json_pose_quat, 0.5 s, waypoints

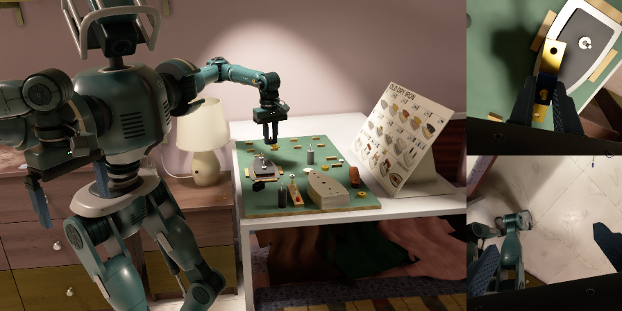R 307 -370 275, 0 0 -100, 0 -100 0, 110. L 258 433 120, 0 1 -100, -62 -78 0, 20. Base. Camera 901 -714 603, -53 76 -38, 83 56 -6
{"right": {"position": [0.307, -0.370, 0.275], "rotation": [0.001, 1.000, 0.000, 0.000], "gripper": 0.110}, "left": {"position": [0.258, 0.433, 0.120], "rotation": [0.003, -0.945, 0.328, 0.001], "gripper": 0.020}, "base": [0.000, 0.000, 0.000]}

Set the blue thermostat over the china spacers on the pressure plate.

{"left": {"position": [0.241, 0.397, 0.096], "rotation": [0.001, -0.893, 0.450, 0.000], "gripper": 0.011}}
